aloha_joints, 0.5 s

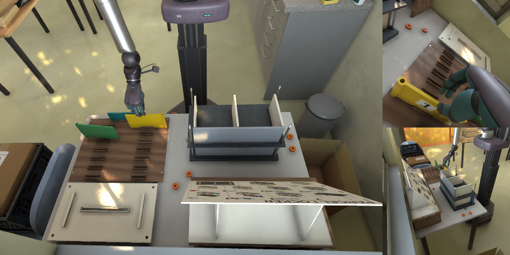R joints 63 74 18 109 -36 -26 -24, 409 -220 133, 0 0 -100, 100 0 0, 14, tips 15 32 125, 24 61 126, 7 61 125, -10 40 66, -22 39 60. Torso joints 929. Base. Camera 1056 71 917, -57 -6 -82, -3 100 -6
[1.095, 1.291, 0.307, 1.897, -0.637, -0.451, -0.427, 0.15, 0.015, 0.032, 0.125, 0.024, 0.061, 0.126, 0.007, 0.061, 0.125, -0.010, 0.040, 0.066, -0.022, 0.039, 0.060, 0.929, 0.000, 0.000, 0.000]

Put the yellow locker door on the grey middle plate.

[1.083, 1.319, 0.296, 1.872, -0.631, -0.453, -0.431, 0.15, 0.015, 0.032, 0.125, 0.024, 0.061, 0.126, 0.007, 0.062, 0.125, -0.010, 0.040, 0.066, -0.021, 0.039, 0.060, 0.929, 0.000, 0.000, 0.000]
